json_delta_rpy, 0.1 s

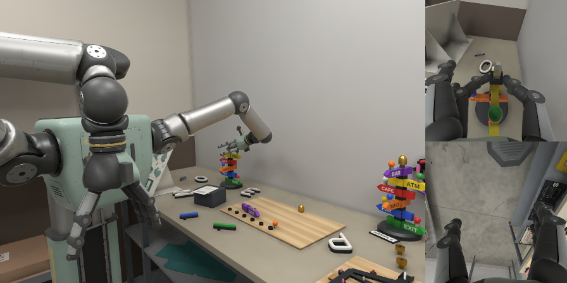R 443 -195 266, 0 0 -100, 0 100 0, 126, tips 0 -75 145, 23 74 147, 0 74 147, -23 74 147. L -41 852 228, -90 19 -39, 20 98 1, 19, tips 0 19 145, 23 -77 145, 0 -17 147, -23 -77 145. Base. Camera 880 -448 485, -63 77 -13, 78 63 -4

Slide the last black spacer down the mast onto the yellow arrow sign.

{"left": {"position": {"x": -0.4, "y": -0.1, "z": -4.7}, "grip": 0.03}}
